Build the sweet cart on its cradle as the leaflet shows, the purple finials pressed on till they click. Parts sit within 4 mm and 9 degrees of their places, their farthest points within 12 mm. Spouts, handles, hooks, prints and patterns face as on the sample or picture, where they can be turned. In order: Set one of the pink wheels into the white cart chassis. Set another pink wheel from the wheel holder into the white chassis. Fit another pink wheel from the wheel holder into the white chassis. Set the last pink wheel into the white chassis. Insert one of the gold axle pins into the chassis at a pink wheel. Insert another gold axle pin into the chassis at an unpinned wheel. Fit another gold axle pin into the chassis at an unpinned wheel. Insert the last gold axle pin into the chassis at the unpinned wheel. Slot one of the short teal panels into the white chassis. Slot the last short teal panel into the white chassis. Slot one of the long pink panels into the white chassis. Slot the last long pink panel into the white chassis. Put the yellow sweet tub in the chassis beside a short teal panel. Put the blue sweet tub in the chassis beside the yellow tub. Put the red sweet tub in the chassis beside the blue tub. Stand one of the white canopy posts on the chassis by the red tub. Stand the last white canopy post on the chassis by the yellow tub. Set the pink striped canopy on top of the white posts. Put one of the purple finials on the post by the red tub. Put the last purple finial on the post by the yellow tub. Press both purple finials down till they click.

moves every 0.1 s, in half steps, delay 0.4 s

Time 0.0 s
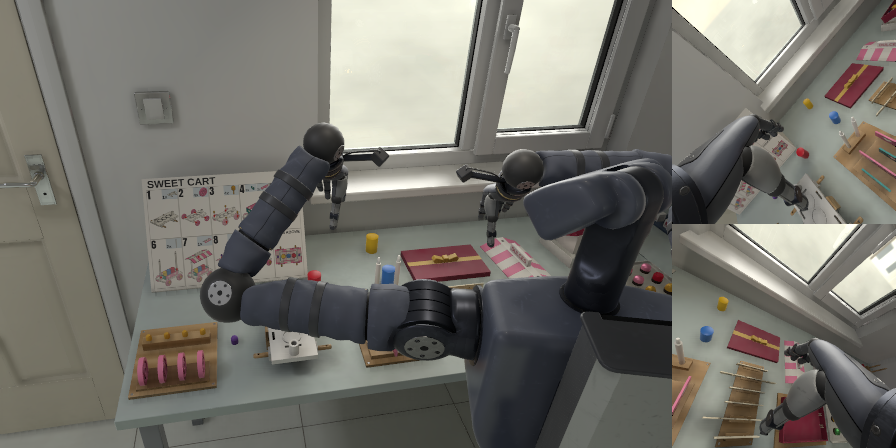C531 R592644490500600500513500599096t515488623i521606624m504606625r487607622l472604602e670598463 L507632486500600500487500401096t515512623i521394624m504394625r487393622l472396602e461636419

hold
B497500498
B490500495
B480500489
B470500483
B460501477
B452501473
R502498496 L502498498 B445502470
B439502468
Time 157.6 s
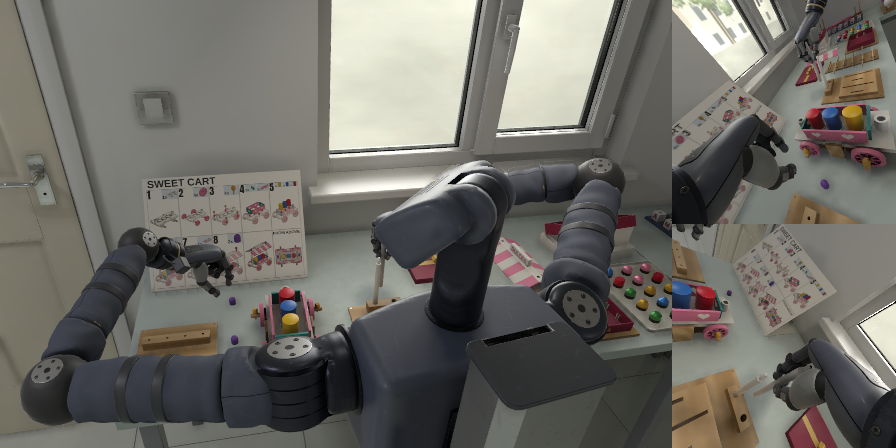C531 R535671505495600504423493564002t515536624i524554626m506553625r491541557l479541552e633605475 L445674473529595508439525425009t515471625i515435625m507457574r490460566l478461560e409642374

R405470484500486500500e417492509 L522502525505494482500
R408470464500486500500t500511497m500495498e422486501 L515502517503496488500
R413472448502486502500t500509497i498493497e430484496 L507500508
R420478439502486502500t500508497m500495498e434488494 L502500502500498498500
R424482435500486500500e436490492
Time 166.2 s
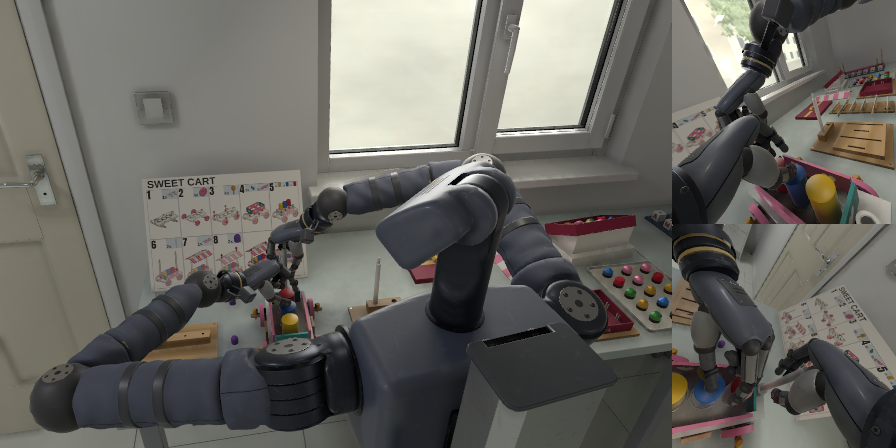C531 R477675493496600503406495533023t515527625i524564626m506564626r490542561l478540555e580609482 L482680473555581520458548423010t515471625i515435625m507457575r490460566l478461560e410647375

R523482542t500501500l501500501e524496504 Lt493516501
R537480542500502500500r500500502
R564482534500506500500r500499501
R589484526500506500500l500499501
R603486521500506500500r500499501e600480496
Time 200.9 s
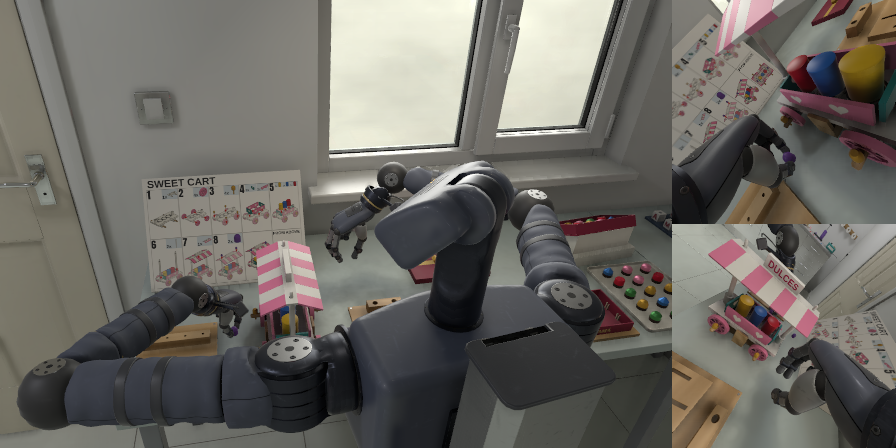C531 R515674503500600499402499479022t515528625i523566625m506565625r490540566l478539559e613632487 L449701469502600505468505406003t515466624i516440625m507456565r490459557l478459552e409641371

Re498500500 L531402524e501474546
L536406530e504472556
L544410537e510468569
L551416543
L557424548
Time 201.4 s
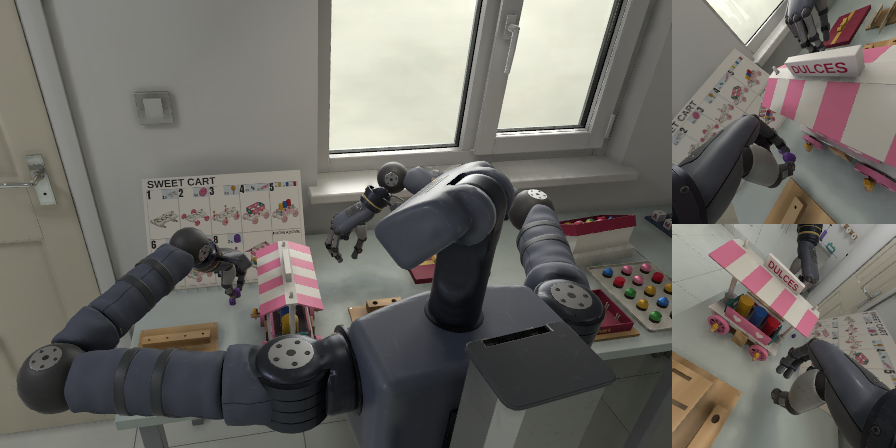C531 R514674503500600500402499479022t515528625i523566625m506565625r490540566l478539559e613632487 L452674472502600505467506406003t515466624i516440625m507455563r490458556l478458551e409636375

L561434550500502500500
L559448550
L553466543t503489497r500499500
L538498530
L521528517
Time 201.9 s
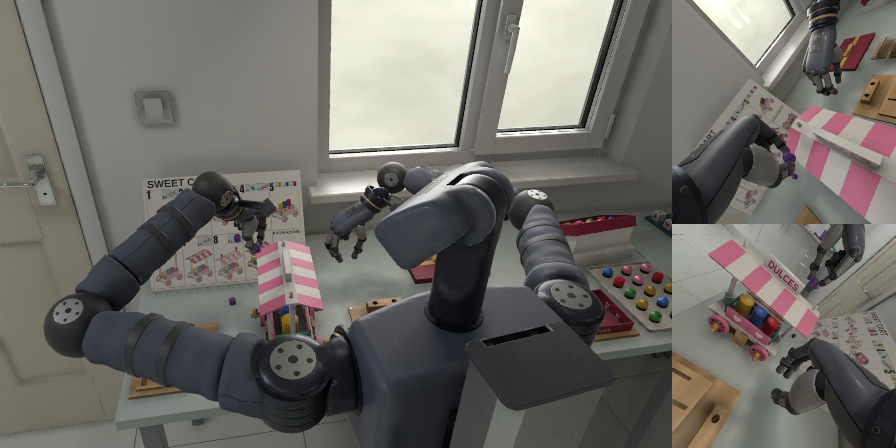C531 R514674503500600500402499479022t515528625i523566625m506565625r490540566l478539559e613632487 L465651483502600505467505406003t515466624i516440625m507455563r490458556l478458551e412628394

L508542506
L502538502
L500522500
hold
hold
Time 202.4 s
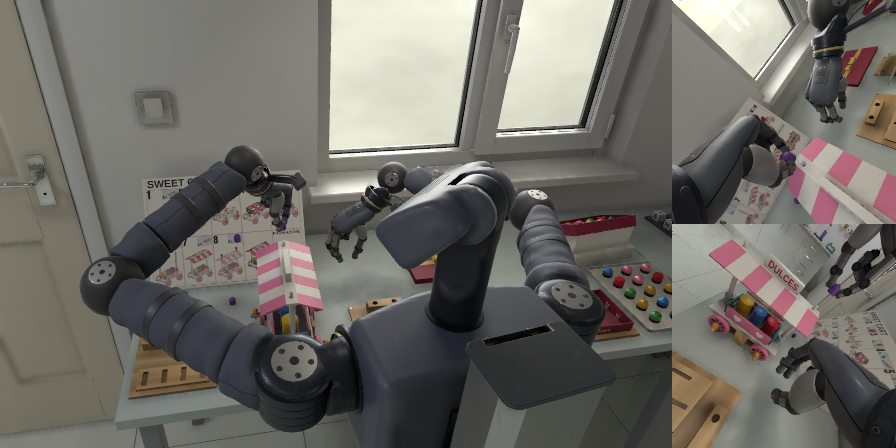C531 R515674503499600500402499479022t515528625i523566625m506565625r490540566l478539559e613632487 L477646492502600505466505406003t516466624i516440625m507455563r490457556l478458551e418624409

hold
L498504500500500502500
L498508500
L500514498500500502500e498498496
L500516498
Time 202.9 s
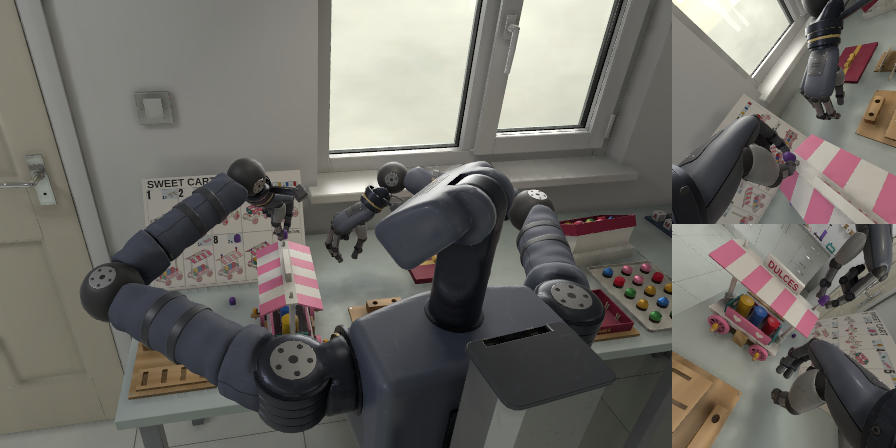C531 R515674503499600500402499479022t515528625i523566625m506565625r490540566l478539559e613632487 L477651493502600505466505406003t516466624i516440625m507455563r490457556l478458551e418627409

L500510500
hold
hold
hold
L500506500
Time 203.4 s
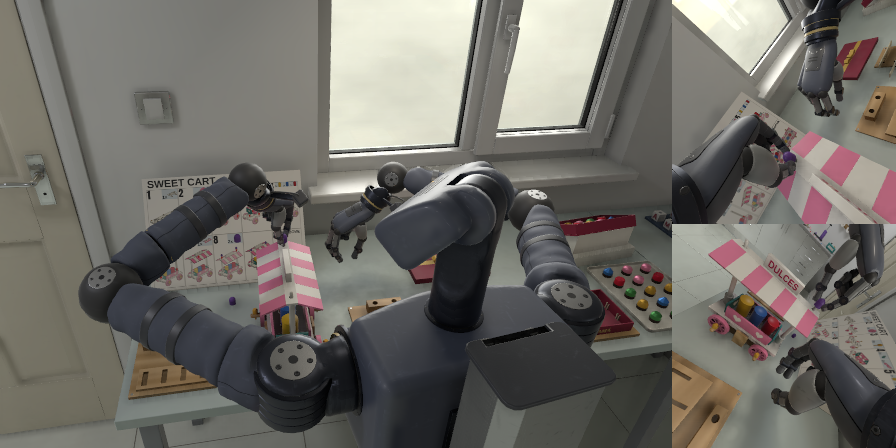C531 R515674503499600500402499479022t515528625i523566625m506565625r490540566l478539559e613632487 L477654492501600505466505406003t516466624i516440625m507455563r490457556l478458551e417627408

L500512500
hold
hold
hold
Lt501495499i500505499
Lt499500500i500501500
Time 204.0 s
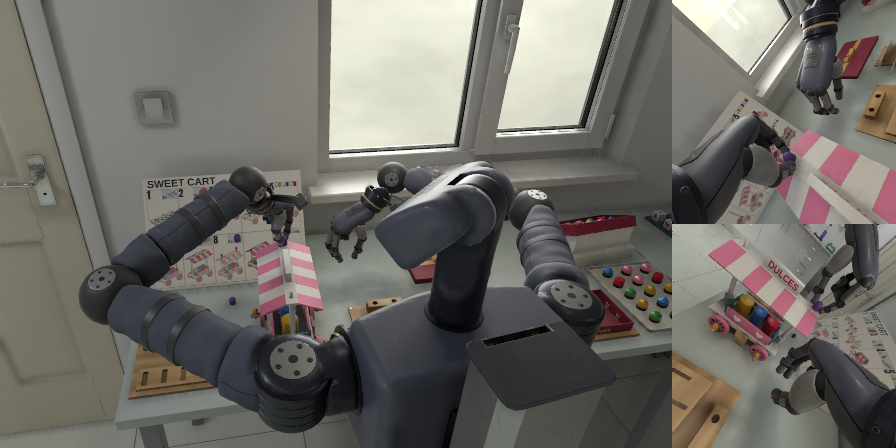C531 R515674503499600500402499479022t515528625i523566625m506565625r490540566l478539559e613632487 L477656493501600505466505406003t516466624i516440625m507455563r490457556l478458551e417627408

Lt500501500i500499500
Lt500503500i500497500
Lt500503500i500496500
R500498498 L500496500t500506500i500494500m500500502r500501502l500501501
R502492494500508500500 L500480500m500503504r500500504l501503503
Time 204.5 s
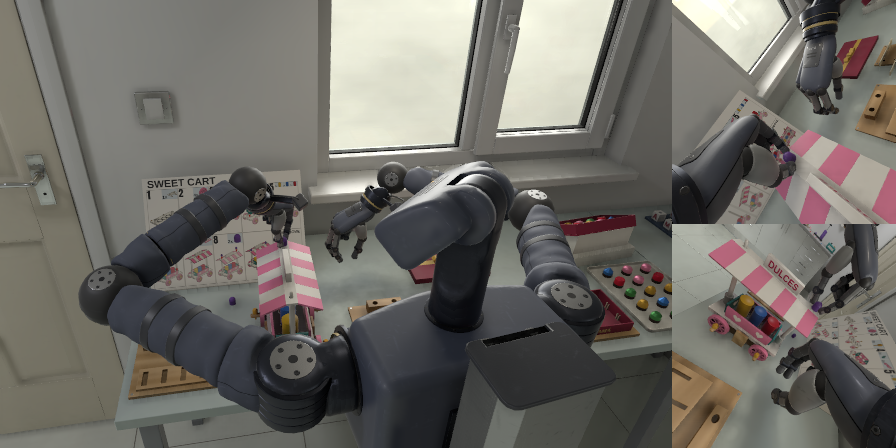C531 R515674503499600500402499479022t515528625i523566625m506565625r490540566l478539559e613632487 L477656493501600505466505406005t516467625i516439626m507455563r490457556l478458551e417628408

R503484488500516500500 L498464500m499501509r500501505l500501503
R505476482500524500500 L488470503i499499500m499501507r500503505l501501505
R507470478500530500500 L471488508m500499506r500503504l501501504
R505466478502532500500e525456490 L445518517m500500502r500502503l501501504
R505466478500534500500 L427546521m500500502r500500502
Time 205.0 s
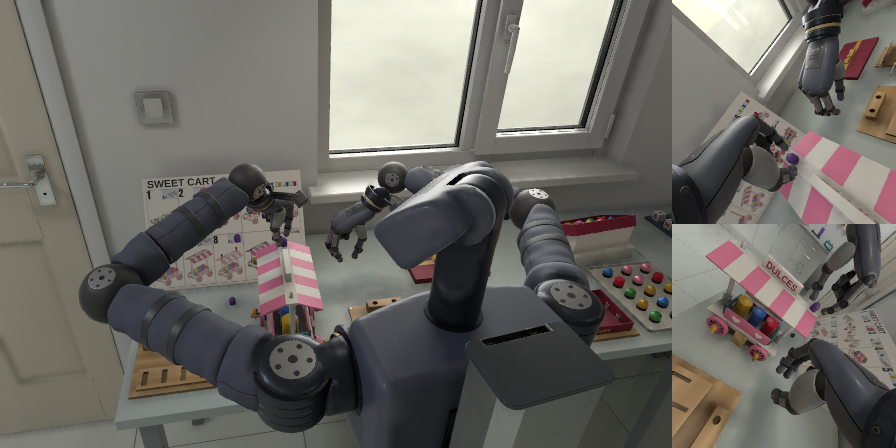C531 R515673502500600499401499483022t515528625i523566625m506565625r490540566l478539559e613631487 L476653493501600505466505406014t515474625i516433626m507457566r490457559l478460553e417627408

R506466476500534500500 L418564523m500499502r500500502l500500502
R507466476500534500500 L416570525
R507466478500534500500 L422574525
R507466478498534498500 L430582522500498500500r500499501e495528488
R507466476498534498500 L443590518e497526490
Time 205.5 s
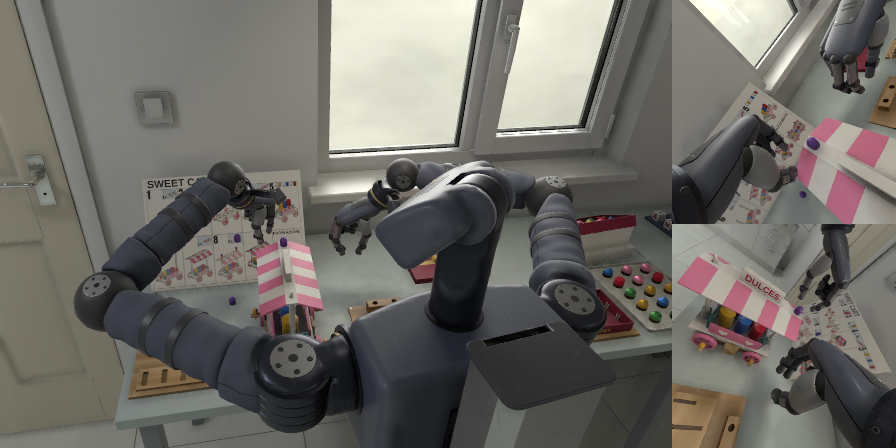C531 R516664496499600500401499511022t515528625i523566625m506565625r490540566l478539559e619622485 L464656497501600505466505406015t515474624i515432626m506457573r490460564l479461558e416629406

R506466476500534500500 L451596515
R506468476500532500500 L465598510
R507470480500530500500 L480596505
R505476484500524500500e495466490 L490578503
R503482488500516500500 L498556502
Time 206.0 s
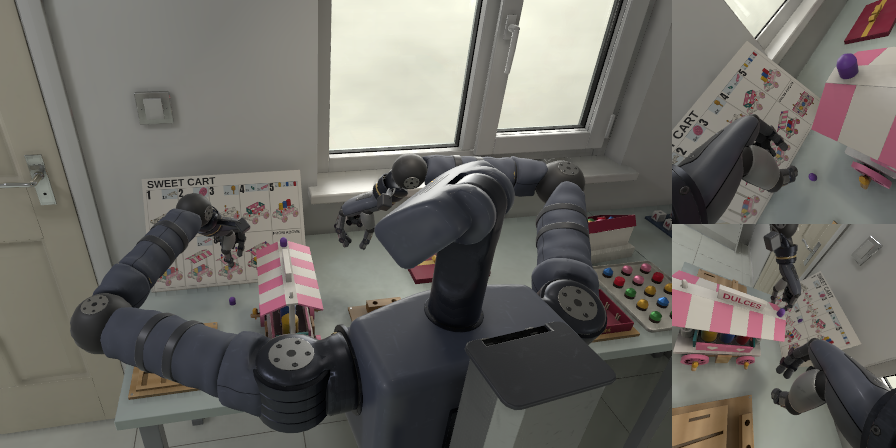C531 R518655490500600500409500542022t515528625i523566625m506565625r490540566l478539559e621612482 L445679503502600504467505406015t515474625i515432626m507456574r490460566l479461560e414637402

L500528500
R502498498
hold
hold
hold
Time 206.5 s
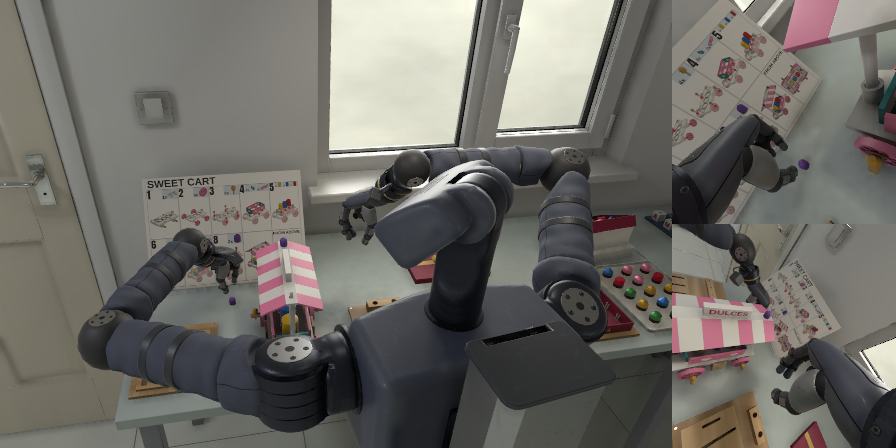C531 R519649486500600501421499561022t515528625i523566625m506565625r490540566l478539559e620603479 L441700504501600504467505406015t515474625i515432626m507456574r490460566l479461560e415646402

hold
L502514500502500498500
L504528500
L502536498
L500532500
L500532500
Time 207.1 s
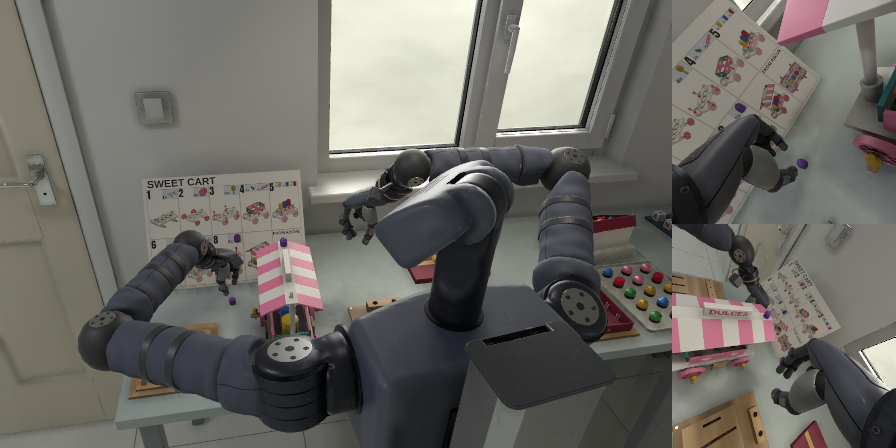C531 R520649486500600500420500561022t515528625i523566625m506565625r490540566l478539559e620603479 L441700504501600505467505406015t515474625i515432626m507456574r490460566l479461560e415646402

L502526500
L500516500
hold
L500500500
hold
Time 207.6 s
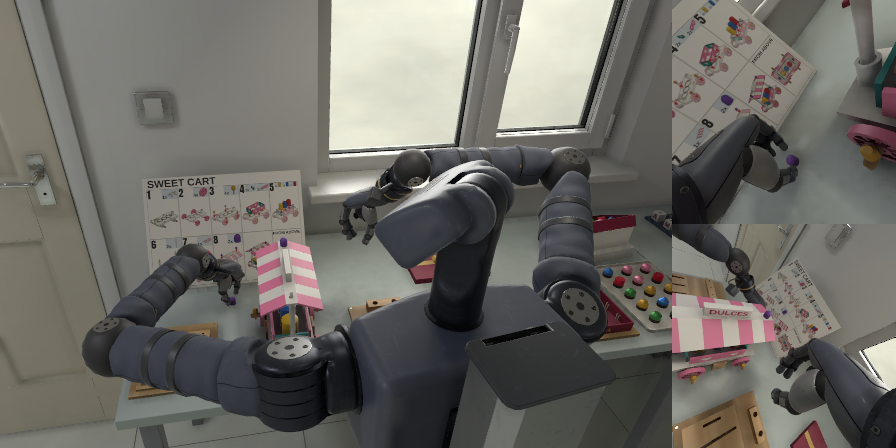C531 R520649486500600500420500561022t515528625i523566625m506565625r490540566l478539559e620603479 L441709504502600506467506406015t515474625i515432626m507456574r490460566l479461560e416650402

Lt499495500i500505500
Li500506500
Lt499495500i500506500
Lt500495500i501507500
Lt500495500i501506500
Lt500495500i501507500
Lt501497499i501505498
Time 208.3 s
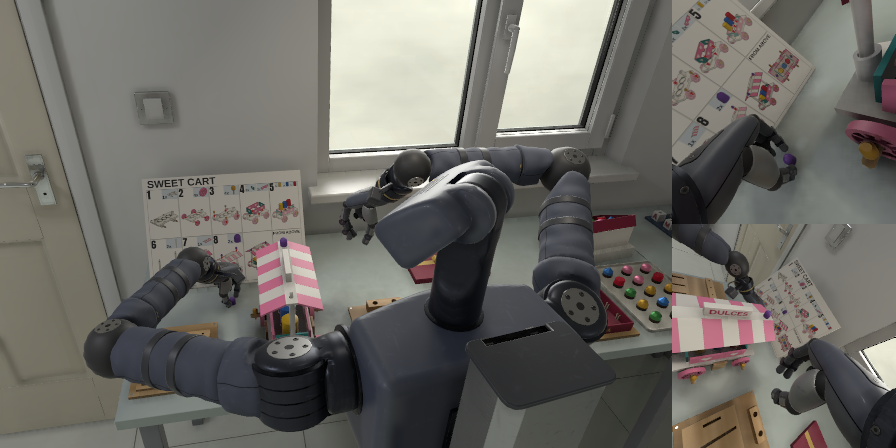C531 R520649486500600500420500561022t515528625i523566625m506565625r490540566l478539559e620603479 L441710504502600506467506406010t515471625i515435626m507456574r490460566l479461560e416651402

Lt501492497i501509496m500500498r500500498l500500498
Lt502488496i502512495m500500497r500500497l501500497
Lt501487496
Lm500500497r500500497l501499497
Lm500500497r500500497
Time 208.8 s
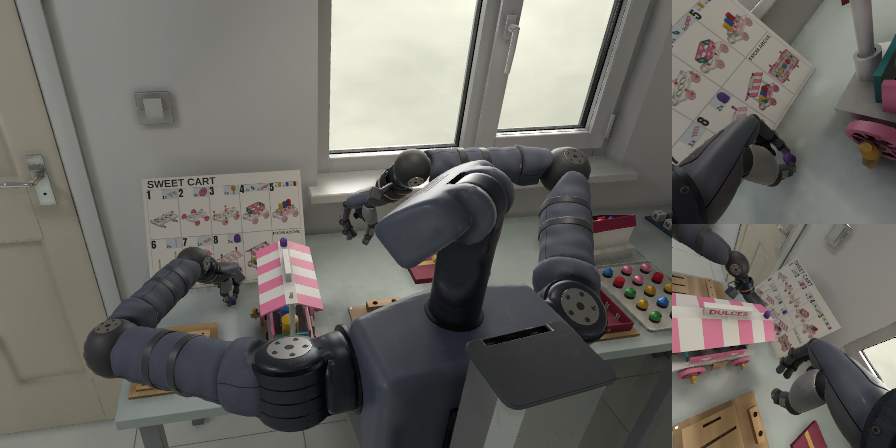C531 R520649486500600500420500561022t515528625i523566625m506565625r490540566l478539559e620603479 L441710504502600506467506406004t515468625i516441627m507456574r490460566l479461560e416651402

Lm500500497l500500498
Lm500500497r500500497l500500498
hold
L500496498m500500497r500499497l500499498
L500478494500502500500
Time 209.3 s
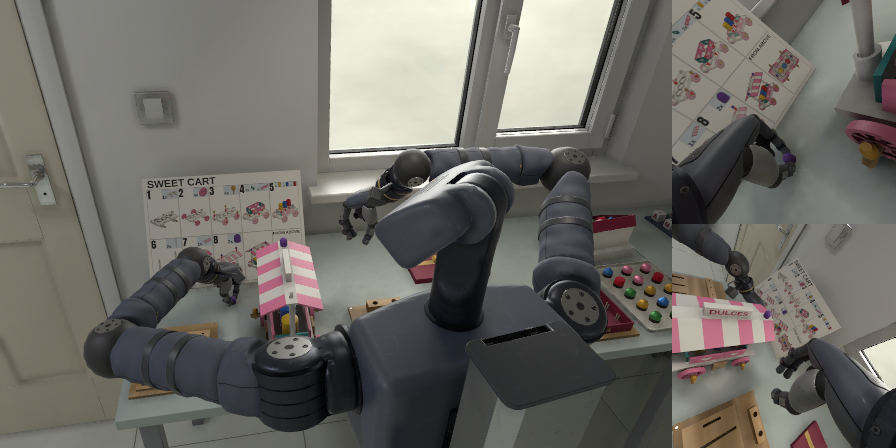C531 R520649486500600500420500561022t515528625i523566625m506565625r490540566l478539559e620603479 L441710504502600506467506406003t515467624i516442625m507456570r490460561l479460555e416651402

L501458486500508500500t502488496m500500497r500499498l500499498
L502440462500518500500
L504430438500526500500m500500497r500499498e479470451
R500500498500502500500 L503428420500530500500e478468438
L504430412500532500500e480470431
L508430408498534498500
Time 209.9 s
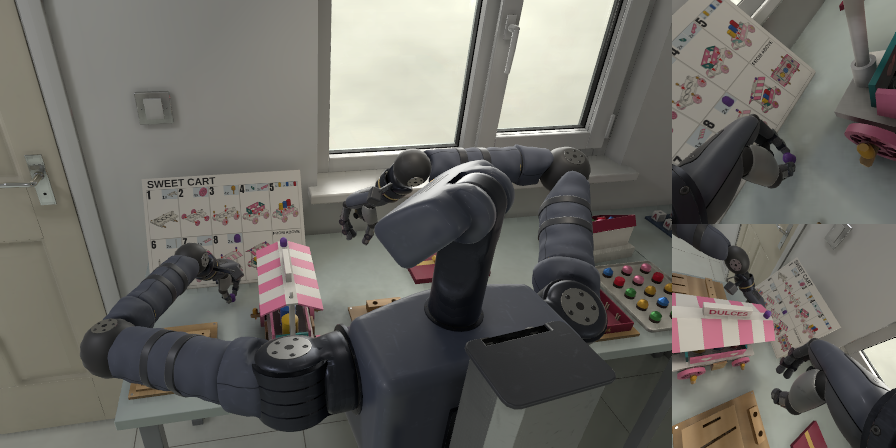C531 R520649486500600500420500561022t515528625i523566625m506565625r490540566l478539559e620603479 L441706502502600506464506407003t515467624i516442625m507456566r490459558l478459552e415649400

L512432409498534498500
L522430413498534500500
L531428418498534500500
L543426425498534500500
L554426433498534498500
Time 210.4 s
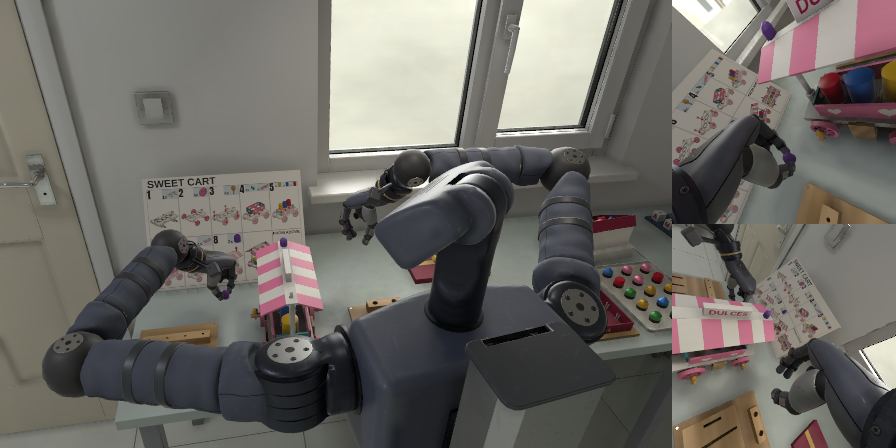C531 R520649486500600500421500561022t515528625i523566625m506565625r490540566l478539559e620603479 L442687482503600505441506420003t515467624i516441625m507456563r490458556l478459551e410642384

L568428446498534498500
L577430455498534500500
Re502500500 L584432463500534500500e502480538
L588434469500534498500e505476550
L590440474498532498500
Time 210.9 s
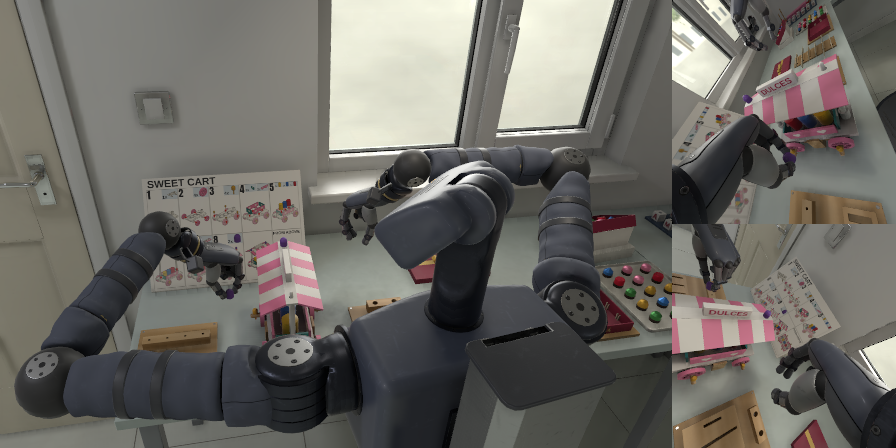C531 R520649486500600500421500561022t515528625i523566625m506565625r490540566l478539559e620603479 L452667461505600504419506442003t515467624i516441625m507456563r490458556l478459551e409637373

L586450475498530500500
L567474480498524500500
L545498487500516498500
L523520491500508498500
L506532496
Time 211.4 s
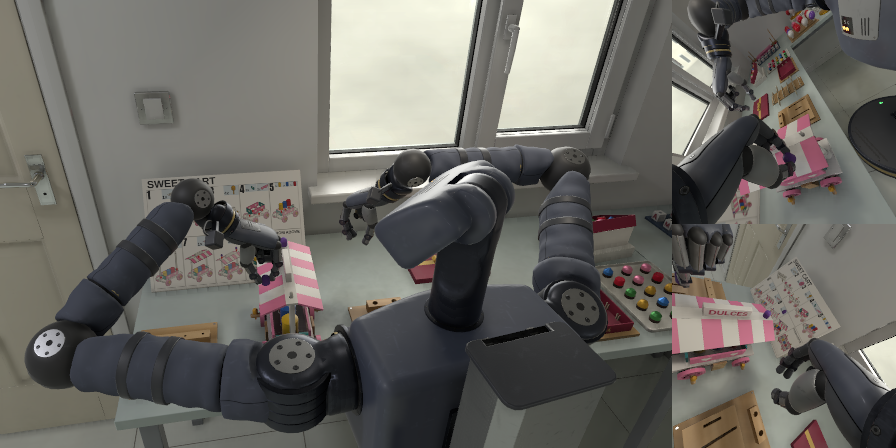C531 R520649486500600500421500561022t515528625i523566625m506565625r490540566l478539559e620603479 L474649451506600502405506469003t515467624i516441625m507456563r490458556l478459551e409632383

L500524500
hold
hold
L500500500
hold
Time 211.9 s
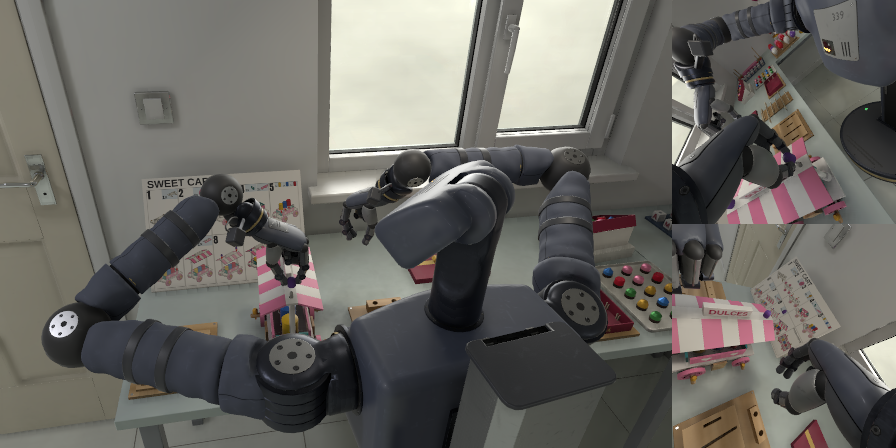C531 R520649486500600500421500561022t515528625i523566625m506565625r490540566l478539559e620603479 L485650447506600501402506482003t515467624i516441625m507456563r490458556l478459551e411632390

L498502500
L500506500500500502500
L500512500
L500516500
hold
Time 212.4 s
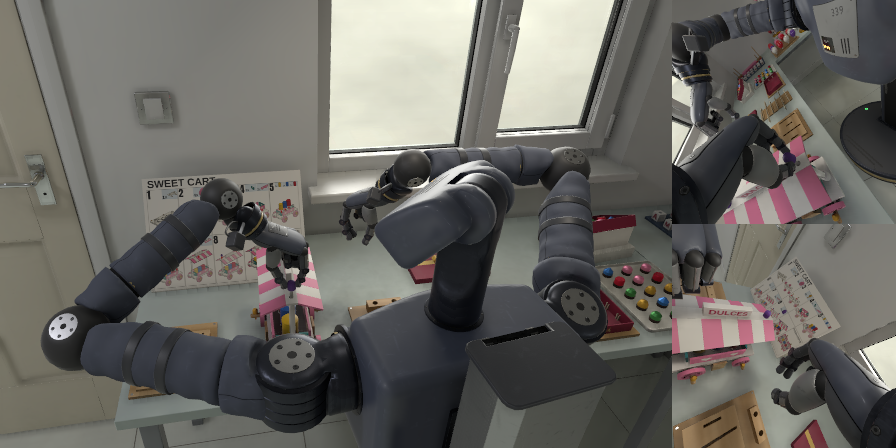C531 R520649486500600500421500561022t515528625i523566625m506565625r490540566l478539559e620603479 L485651447506600501402507482003t515467624i516441625m507456563r490458556l478459551e411633390

hold
L500500500
hold
hold
L500506500
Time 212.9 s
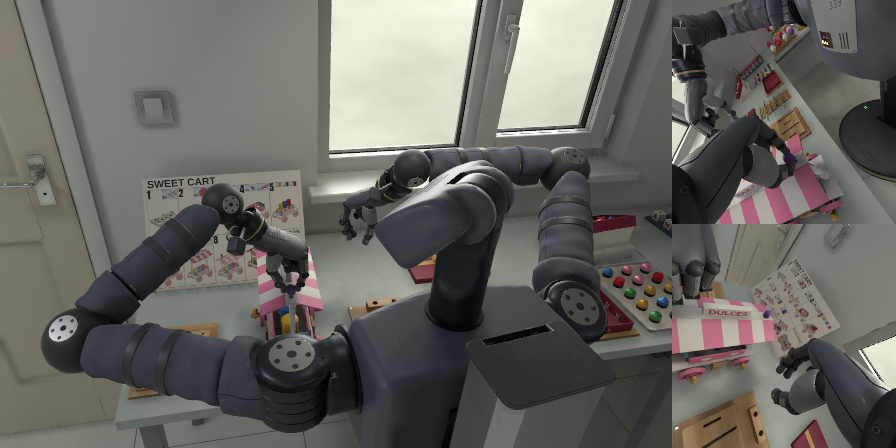C531 R520649486500600500421500561022t515528625i523566625m506565625r490540566l478539559e620603479 L485654448506600501402506482003t515467624i516441625m507456563r490458556l478459551e410633389

L500510500
L500508500
hold
hold
hold
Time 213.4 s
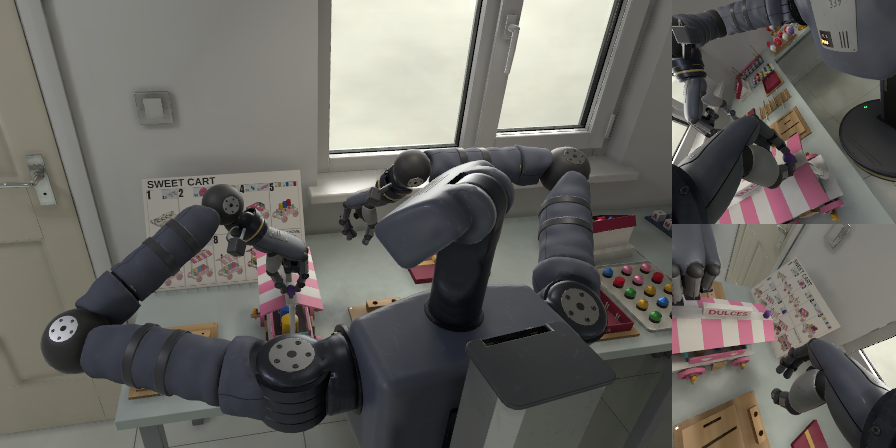C531 R520649486500600500421500561022t515528625i523566625m506565625r490540566l478539559e620603479 L485655448506600501402506482003t515467624i516441625m507456563r490458556l478459551e410634389

Lt501494498i501506498
Lt501500500i500501500
Lt500501500i500498500
Lt500503500i500497500
Lt500504500i500496500
L500496498t500507500i499492500m500500502r500501502l500501502
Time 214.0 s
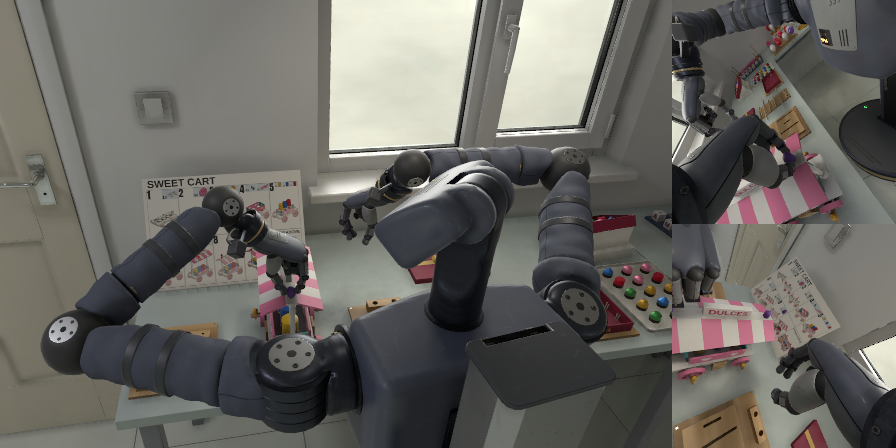C531 R520649486500600500421500561022t515528625i523566625m506565625r490540566l478539559e620603479 L485655448506600501402506482004t515467624i516441625m507456563r490458556l478459551e410634389

L500480498t500504500i499494500m500501507r500503503l500501504
R498498496 L500462502m500501509r500501506l500501503
R487498481498498498500 L495456518500504504500m500502505l501501505
R472498460496496496500 L489462539499506508500m500501503r500500503l501501504e513476547
R456498441496494494500 L480476569497508512500m499500502r500500502l501501504e522476568
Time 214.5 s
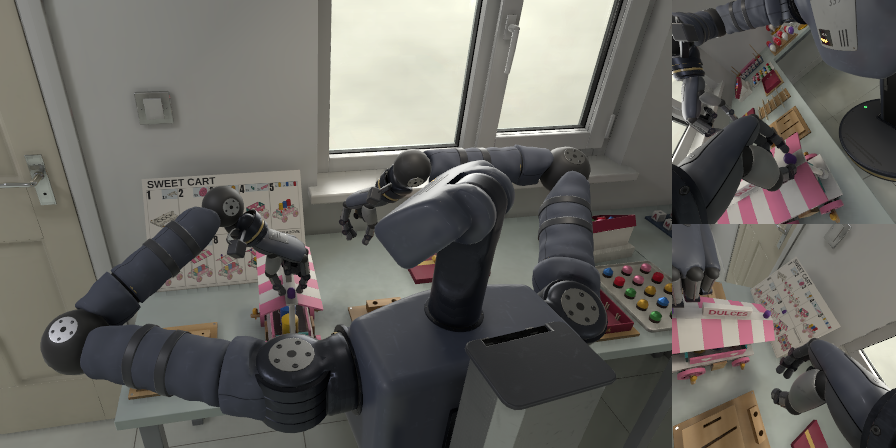C531 R520649486500600500421500561022t515528625i523566625m506565625r490540566l478539559e620603479 L485655448506600501402506482011t515472624i516436626m507456563r490458556l478459552e410634389

R445496426494494494500 L470488590497512514500m499499504r500500502l500500502e531482582
R441494418495494492500 L466498602499512516500r500500502e537486584
R441494418495492492500 L467502604501512516500m500499502r500500502l500500501e543484583
R441496416494492494500 L470504600501512516500r500500502e547482579
R441496416494494494500 L470504596501512516500e550478571
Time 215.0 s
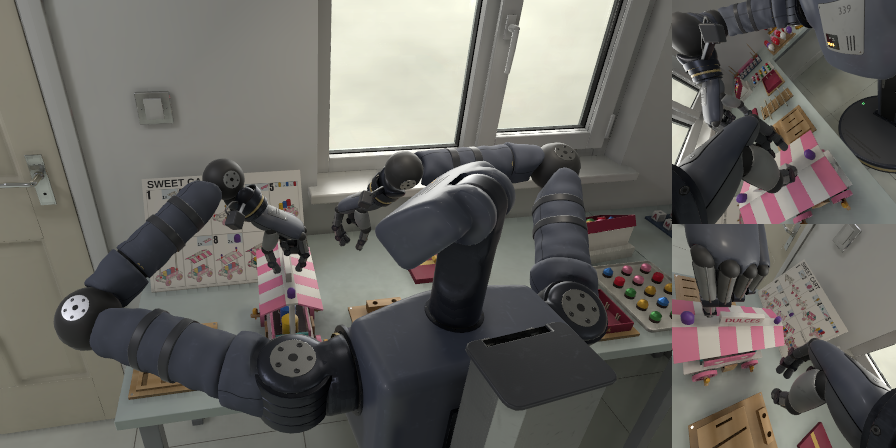C531 R514648478503600498419503559022t515528625i523566625m506565625r490540566l478539559e613600480 L482646456500600500401500486014t515474624i515432626m507458571r490460563l479461558e413629399

R443494418495494492500 L475504577501508512500
R447496424495494492500 L483502551501506508500
R458496441496494496500 L490500525502504506500
R471498458498496498500e461490482
R487498479e481492489
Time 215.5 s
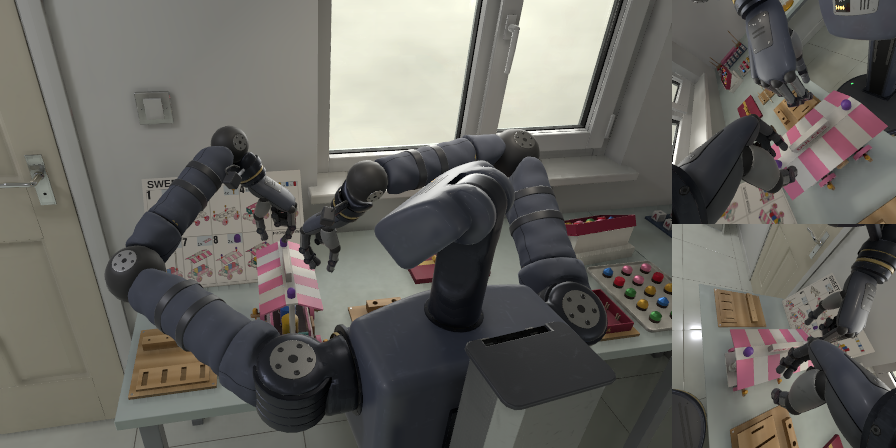C531 R498647456510599494416512554022t515528625i523566625m506565625r490540566l478539559e589593477 L473646483487599500401487497015t515474624i515432626m506457574r490460566l479461560e425625421

Re496496498
hold
R502500502498500500500
hold
L500500500
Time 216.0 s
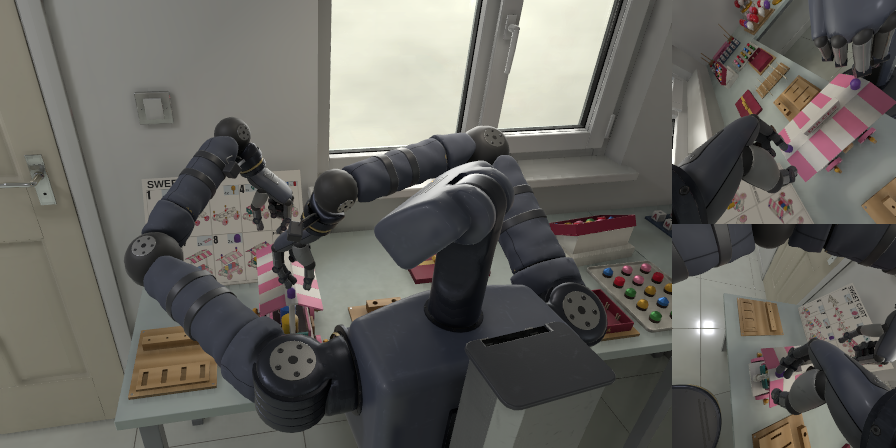C531 R489646442515598492415517550022t515528625i523566625m506565625r490540566l478539559e575590471 L470646490483598500402483500015t515474624i515432626m506457574r490460566l479461560e429623426

hold
Rt515506500i501510501m500505502r500500501
Rt539523492i503537497m500528505r499500517l501499506
Rt550542477i503561485m499561496r496527548l497508530
Rt537555461i502560476m498573481r492578547l487541544
Rt504557455i501542475m498559472r493598517l478575525
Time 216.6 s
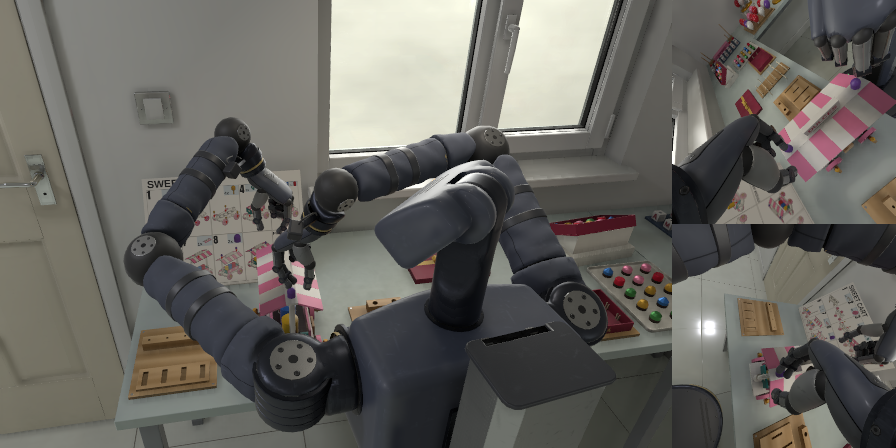C531 R489646442515598491415518550022t515528625i523566625m506565625r490540566l478539559e575590471 L470646490483598501402483500015t515474624i515432626m506457574r490460566l479461560e429623426

Rt494537469r496577488l482574498
Rt490518485i500504497m499507494l493538490
Rt496503498i499482512m500490509l500512492
Rt499490511i496432517m500445523r501480513l502493505
Rt493478520i494406484m501402498r505424513l508457512
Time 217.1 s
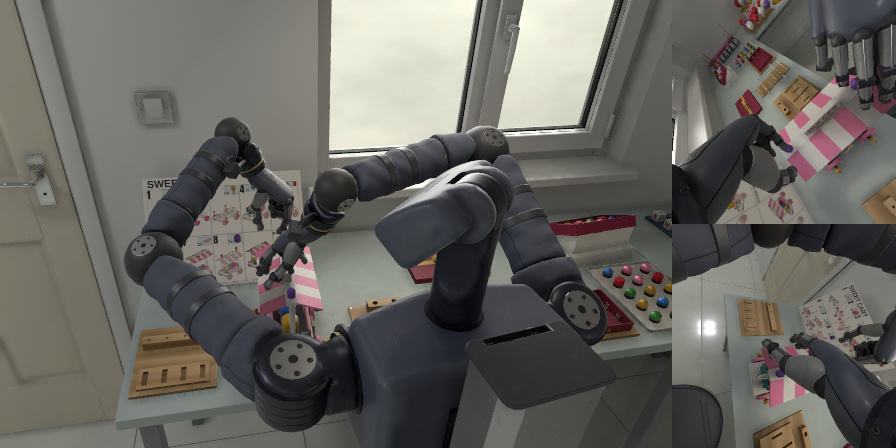C531 R489646442515598491415518550039t569584590i527635606m505641613r483607620l466575605e575590471 L470646490483598501402483500015t515474624i515432626m506457574r490460566l479461560e429623426

Rt481469523i495425451m501405456r507399475l517425489
Rt477476515i497465451m500443442r506424442l516432460
Rt482486508r503470444l515465454
Rt492495501i500500494l506495470
Rt498495502i500501495m500500493l501500492
